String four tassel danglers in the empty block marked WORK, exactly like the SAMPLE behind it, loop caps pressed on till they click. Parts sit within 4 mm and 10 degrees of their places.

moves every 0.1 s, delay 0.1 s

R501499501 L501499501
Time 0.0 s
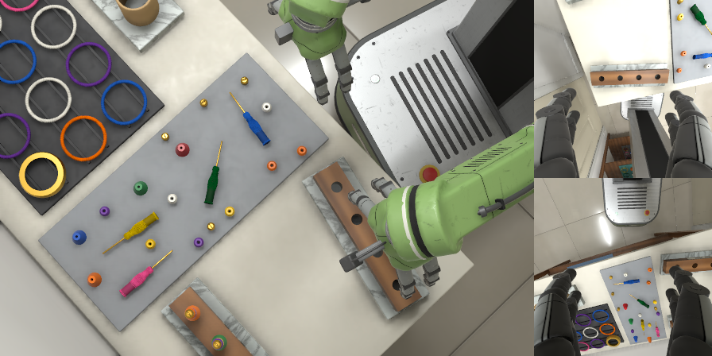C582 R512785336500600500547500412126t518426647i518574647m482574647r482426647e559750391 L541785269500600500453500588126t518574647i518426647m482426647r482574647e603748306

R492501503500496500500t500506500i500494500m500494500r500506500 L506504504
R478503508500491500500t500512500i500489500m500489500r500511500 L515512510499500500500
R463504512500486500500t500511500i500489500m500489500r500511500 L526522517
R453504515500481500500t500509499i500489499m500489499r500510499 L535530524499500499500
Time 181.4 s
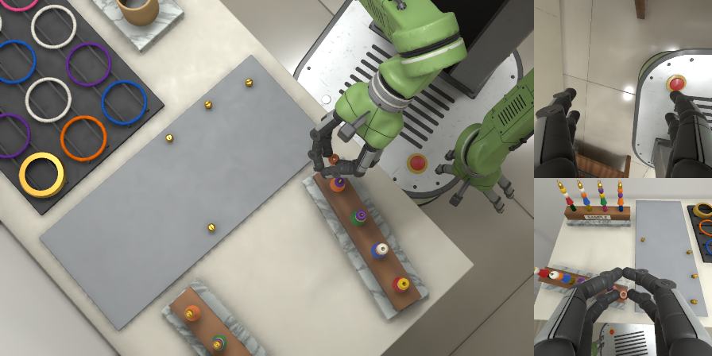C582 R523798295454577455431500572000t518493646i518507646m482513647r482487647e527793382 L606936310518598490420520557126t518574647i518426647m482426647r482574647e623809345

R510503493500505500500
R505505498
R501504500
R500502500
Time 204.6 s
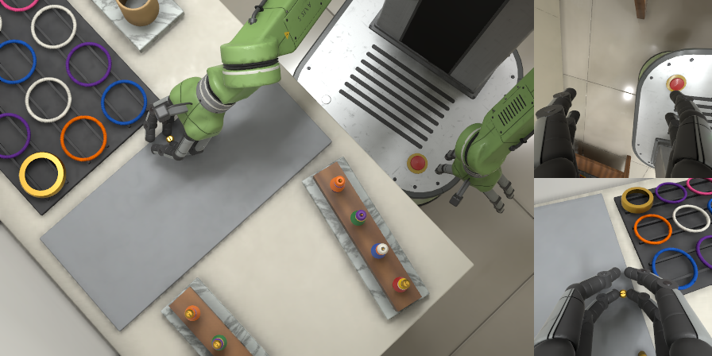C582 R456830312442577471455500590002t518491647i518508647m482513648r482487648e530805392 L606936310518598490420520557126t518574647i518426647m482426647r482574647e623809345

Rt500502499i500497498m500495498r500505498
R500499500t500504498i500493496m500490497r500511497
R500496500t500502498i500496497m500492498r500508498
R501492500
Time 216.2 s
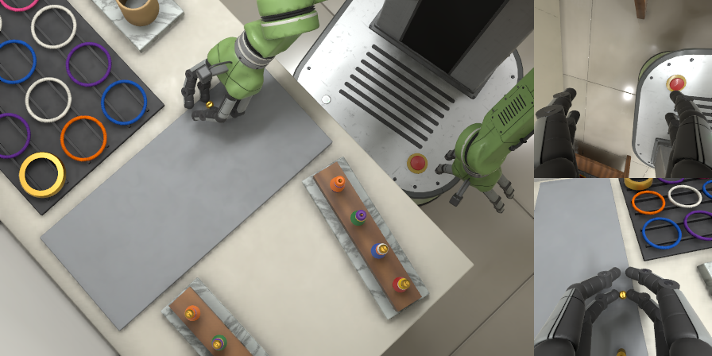C582 R471830326447577465446501584003t518491647i518510647m482512647r482486647e541800413 L606935310518598489420520557126t518574647i518426647m482426647r482574647e623809345

Rt500501499i500499499m500498499r500502499
Rt500503498i500495497m500492497r500507497
R500499500t500505497i500493496m500490497r500510497
R500497500
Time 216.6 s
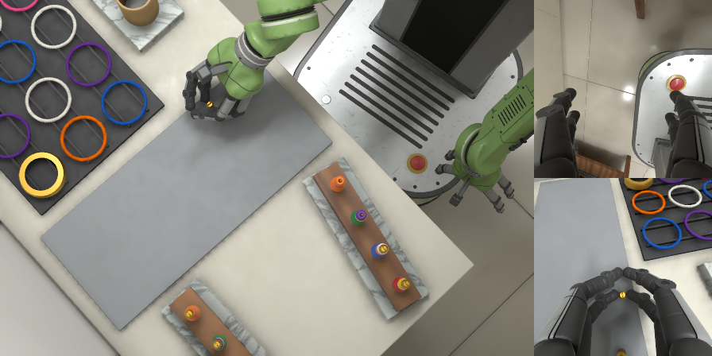C582 R471830326447577465446501584000t518494646i518507646m482511646r482487646e541800413 L606935310518598489420520557126t518574647i518426647m482426647r482574647e623809345

R501494499t500502499i500497498m500495498r500505498
R502491499500499501500i500497499r500505498
R509485493500494501500
R520478485500485500500m500494498
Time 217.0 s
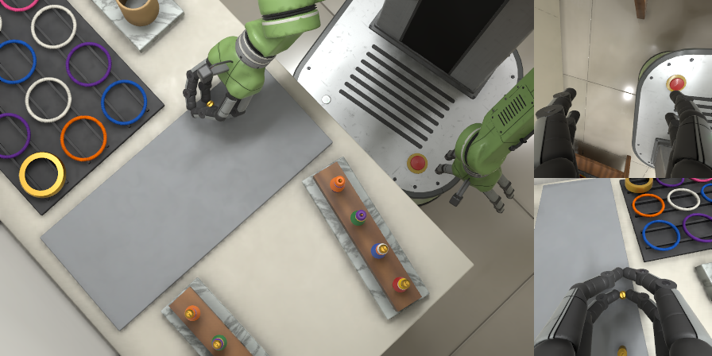C582 R472827325447577464444500583000t518494646i518507646m482511647r482487646e540800413 L606935310518598489420520557126t518574647i518426647m482426647r482574647e623809345

R531475477500477500500
R538474472500473500500
R543474468500470499500
R544474466500468499500
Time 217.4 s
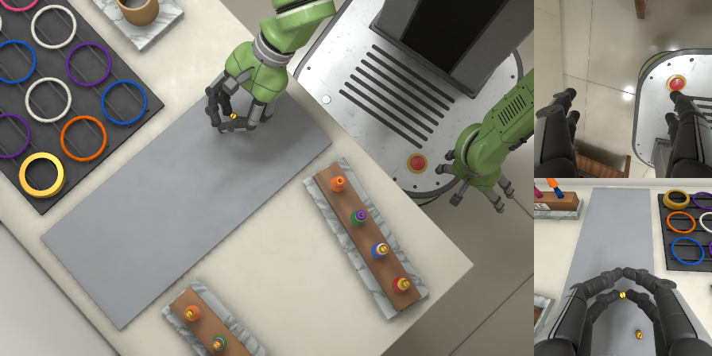C582 R487816314461577449420500560000t518494646i518507646m482511647r482487646e535799412 L606935310518598489420520557126t518574647i518426647m482426647r482574647e623809345

R544474466499467499500
R544475466499467499500
R545475466500468499500
R545476465500468500500
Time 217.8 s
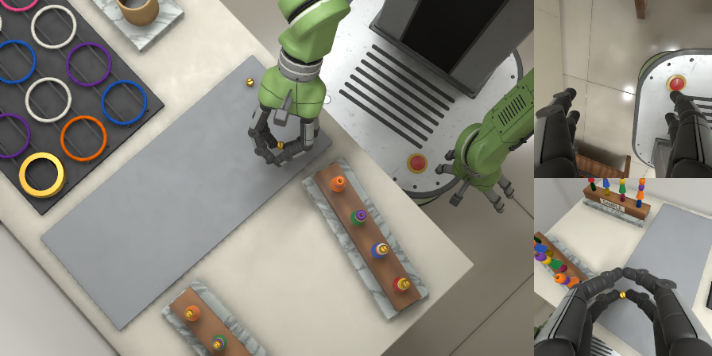C582 R507806300490577437401500516000t518494646i518507646m482511647r482487646e529798400 L606935310518598489420520557126t518574647i518426647m482426647r482574647e623809345

R542479466499469500500
R539483469499471499500
R534490474500475499500
R527498479500480499500
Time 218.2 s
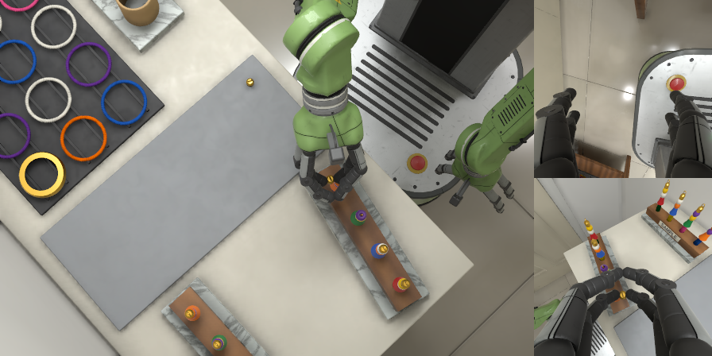C582 R525797286517577438404500473000t518494646i518507646m482511647r482487646e525796383 L606936310518598489420520557126t518574647i518426647m482426647r482574647e623809345

R518504486499486499500
R509507493499492499500
R503507497
R501505499
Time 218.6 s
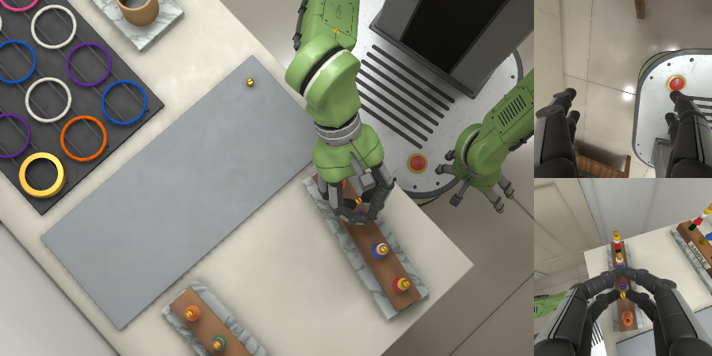C582 R532799281528577442410500457000t518494646i518507646m482511647r482487646e525797379 L606936310518598490420520557126t518574647i518426647m482426647r482574647e623809345

hold
R500501501
hold
hold
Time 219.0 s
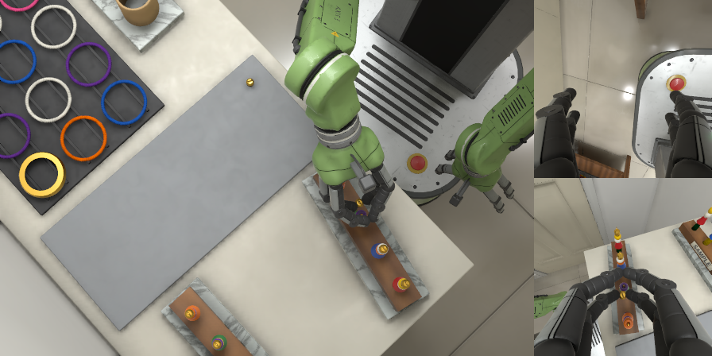C582 R533801281528576442410500457000t518494646i518507646m482511647r482487646e525797379 L606936310518598490420520557126t518574647i518426647m482426647r482574647e623809345

hold
hold
R502500495
R503499491
R503499491
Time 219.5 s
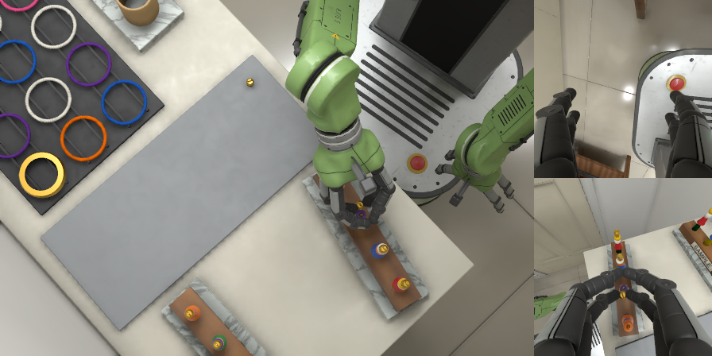C582 R533801279528576442410500457000t518494646i518507646m482511647r482487646e525797377 L606936310518598490420520557126t518574647i518426647m482426647r482574647e623809345

R502500493
R501501497
R501502499
R500504500
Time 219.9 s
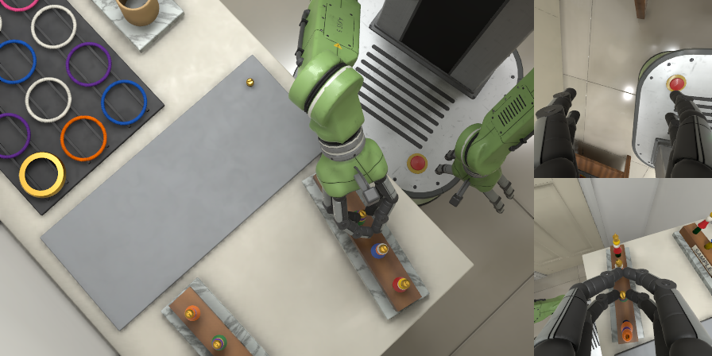C582 R534801277528576442410500457000t518494646i518507646m482511647r482487646e524797376 L606936310518598490420520557126t518574647i518426647m482426647r482574647e623809345

R500506501
R500504501
hold
R500500500500505500500
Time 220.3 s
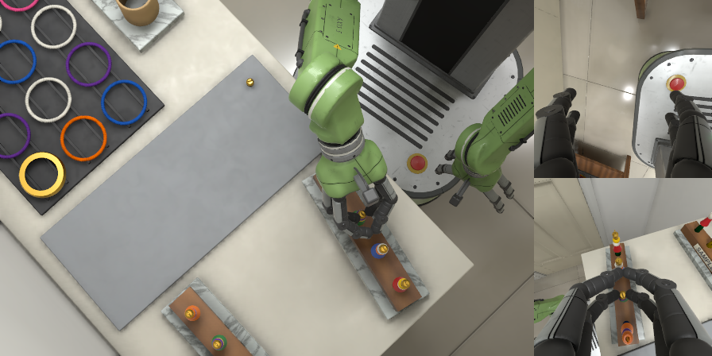C582 R534803277528576442410500457000t518494646i518507646m482511647r482487646e525798377 L606936310518598490420520557126t518574647i518426647m482426647r482574647e623809345

R500500500500510500500
R499500501500512500500
R499500501500512500500
R499499501500508500500
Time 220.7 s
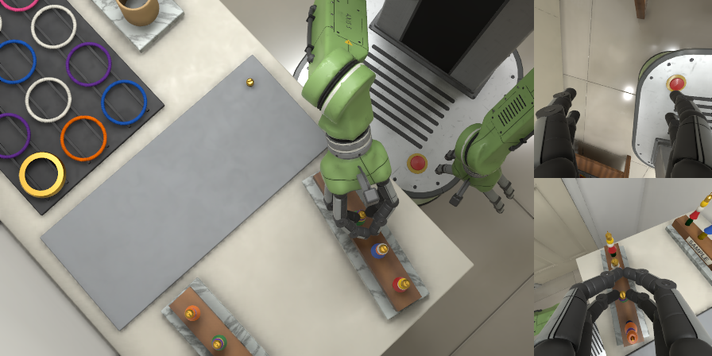C582 R533803276518576438404500472000t518494646i518507646m482511647r482487646e525798379 L606936310518598490420520557126t518574647i518426647m482426647r482574647e623809345

hold
R500500500
hold
hold
